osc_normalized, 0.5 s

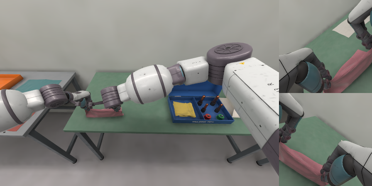R 627 150 94, 0 0 -100, 100 9 0, 0, tips 20 48 154, 29 62 155, 6 60 155. L 635 337 94, 1 0 -100, -99 16 -1, 0, tips 23 -47 154, 33 -62 155, 7 -60 155. Base. Head 0 44. Camera 199 0 645, 72 0 -69, 0 -100 0

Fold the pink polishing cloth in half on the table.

[-0.162, 0.003, -0.167, 0.000, 0.000, 0.000, 0.99, 0.000, 0.000, 0.000, 0.000, 0.000, 0.000, 0.000, 0.000, 0.000, -0.157, 0.000, -0.168, 0.014, -0.005, 0.001, 0.99, 0.000, 0.000, 0.000, 0.000, 0.000, 0.000, 0.000, 0.000, 0.000, 0.000, 0.000, 0.000, 0.000, 0.000]
